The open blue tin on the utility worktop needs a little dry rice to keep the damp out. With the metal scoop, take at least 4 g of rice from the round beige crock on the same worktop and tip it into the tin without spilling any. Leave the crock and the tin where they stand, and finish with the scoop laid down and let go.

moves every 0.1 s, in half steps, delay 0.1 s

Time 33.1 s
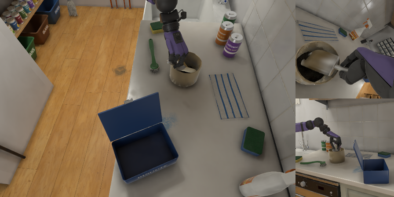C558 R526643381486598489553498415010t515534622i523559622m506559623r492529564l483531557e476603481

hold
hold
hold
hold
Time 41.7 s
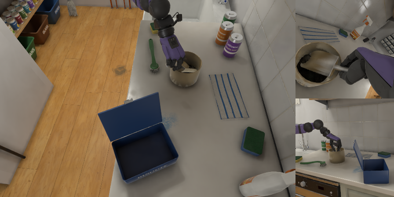C558 R526646381498600496552498415010t515534622i524559622m506558622r492529564l483531557e470604479

hold
hold
hold
hold
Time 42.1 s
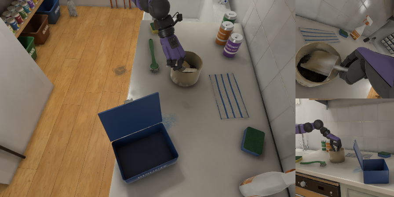C558 R526647381499600497552498415010t515534622i524559622m506558622r493529564l483531557e470604478

hold
hold
hold
hold
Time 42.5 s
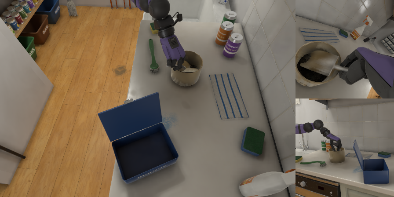C558 R526647381499600497552498415010t516534622i524559622m506558622r493529564l483531557e470604478

hold
hold
hold
hold
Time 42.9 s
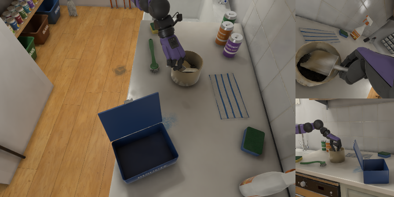C558 R526647381499600497552498415010t516534622i524559622m506558622r493529564l483531557e470604478

hold
hold
hold
hold
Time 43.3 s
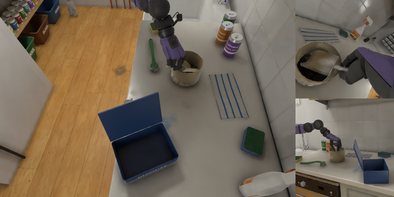C558 R526647381499600497552498415010t516534622i524559622m506558622r493529564l483531557e470604478

hold
hold
hold
hold
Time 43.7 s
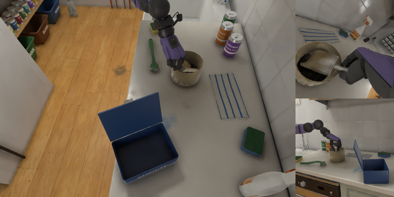C558 R526647381499600497552498415010t516534622i524559622m506558622r492529564l483531557e470604478

hold
hold
Rt501520492r499500499
hold
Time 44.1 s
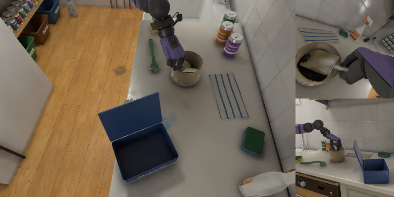C558 R526647381499600497552498415010t516534622i524559622m506558622r492529564l483531557e470604478

hold
hold
hold
hold
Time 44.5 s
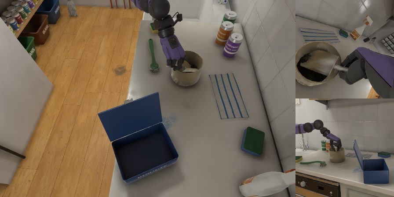C558 R526647381499600497552498415010t516534622i524559622m506558622r492529564l483531557e470604478

hold
hold
hold
R493504498501500497500
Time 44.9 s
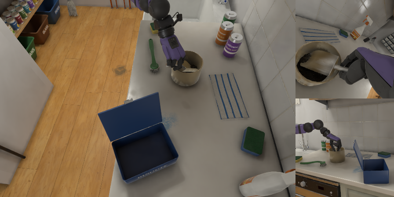C558 R526647381499600497552498415010t516534622i524559622m506558622r492529564l483531557e470604478

R493504498504502492500
R491504497504502492500
R493502498504502492500
hold
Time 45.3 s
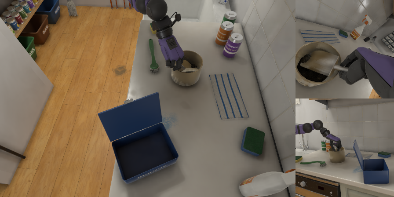C558 R526647381504600499551497414010t516534622i524559622m506558622r492529564l483531557e468604477

R495502497501500497500
hold
hold
hold
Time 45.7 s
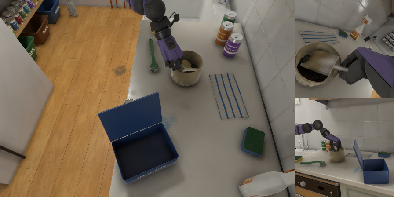C558 R525647381506600500551497414010t516534622i524559622m506558622r492529564l483531557e467604477

hold
hold
hold
hold
